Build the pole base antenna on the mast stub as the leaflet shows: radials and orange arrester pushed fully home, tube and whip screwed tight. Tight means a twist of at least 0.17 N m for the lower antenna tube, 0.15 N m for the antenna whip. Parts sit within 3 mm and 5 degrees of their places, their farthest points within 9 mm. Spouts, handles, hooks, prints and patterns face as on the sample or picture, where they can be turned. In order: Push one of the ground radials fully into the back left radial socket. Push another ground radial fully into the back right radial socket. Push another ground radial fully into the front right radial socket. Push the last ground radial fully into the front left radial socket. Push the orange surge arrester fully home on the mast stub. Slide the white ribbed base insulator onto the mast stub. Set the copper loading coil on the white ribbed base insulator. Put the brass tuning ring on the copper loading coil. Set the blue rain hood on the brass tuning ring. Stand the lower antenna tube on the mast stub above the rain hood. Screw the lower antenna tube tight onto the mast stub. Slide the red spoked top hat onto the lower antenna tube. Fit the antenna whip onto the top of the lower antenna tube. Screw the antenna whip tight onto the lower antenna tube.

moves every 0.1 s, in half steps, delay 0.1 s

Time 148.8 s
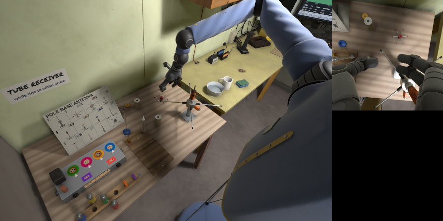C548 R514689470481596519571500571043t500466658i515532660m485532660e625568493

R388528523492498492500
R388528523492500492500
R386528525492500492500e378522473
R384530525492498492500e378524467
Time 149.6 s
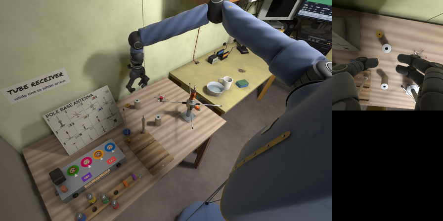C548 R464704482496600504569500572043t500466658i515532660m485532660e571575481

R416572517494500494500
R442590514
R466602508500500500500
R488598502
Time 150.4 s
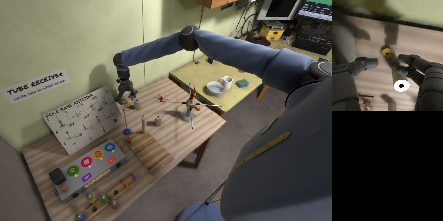C548 R445739486500600499569501572043t500466658i515532660m485532660e541602461

R504506498
hold
hold
hold
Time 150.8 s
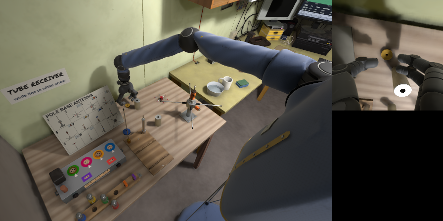C548 R446742486500600500569501572043t500466658i515532660m485532660e541604461

hold
hold
hold
R502494496
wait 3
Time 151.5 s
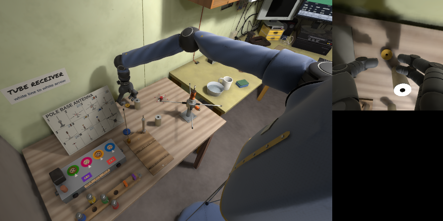C548 R446741486499600500569501572043t500466658i515532660m485532660e541604461

R498514496
R494530494500498498500
R494540494
R496542494502500500500
R500536496
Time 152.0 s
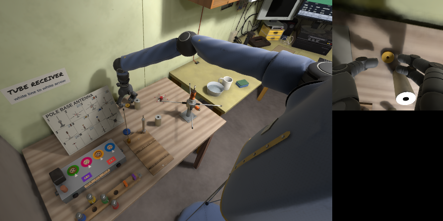C548 R445747486501600499568500573043t500466658i515532660m485532660e538609457

R500522498
R502510496
hold
hold
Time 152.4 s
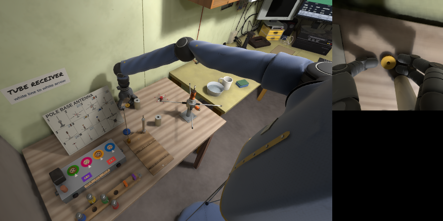C548 R444753486500600500569500573043t500466658i515532660m485532660e536614454

Rt500506500i500496500m500496500
Rt500514500i500488500m500488500
R502500498
Rt500509500i500488500m500488500
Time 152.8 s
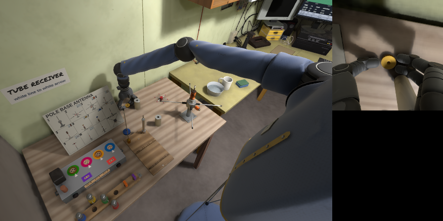C548 R444753486500600500569500573033t500472658i515528660m485528660e536614454

Rt500496500i500500499m500501500
Rt500499498i500498498m500499498
Rt500503497i500496497m500497497
Rt500504497
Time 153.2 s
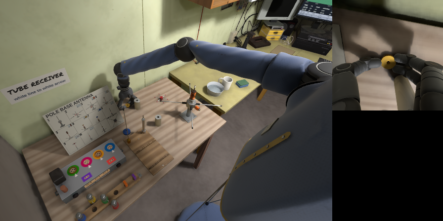C548 R444753486500600500569500573027t500474658i515524660m485523660e536614454

R502498496t500506498i500494499m500495499
hold
hold
R502472496i500494498
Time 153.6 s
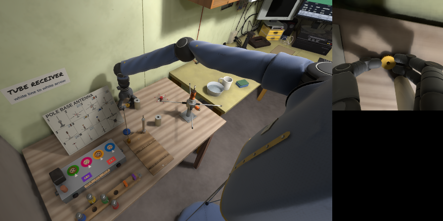C548 R444754486500600500569500573026t500475657i515524660m485523659e536614454

R502440496m500495498
R502406498
R506386496
R518376494
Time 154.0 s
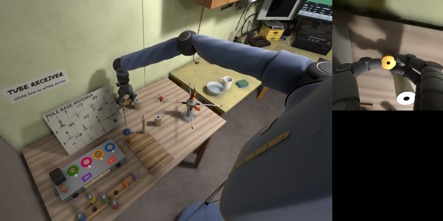C548 R444743486500600501568500573025t500475657i515523660m485522660e540605459

R534380490
R558394484498502498500
R578406481
R594422479498502498500
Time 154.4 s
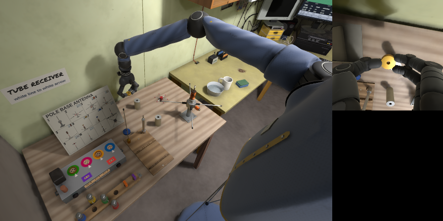C548 R452718484500600501569500573025t500475657i515523660m485522660e552587470

R602434475498502498500
R608440473498502498500e596460545
R608442473498502498500e596462539
R606442473498502498500e594466533
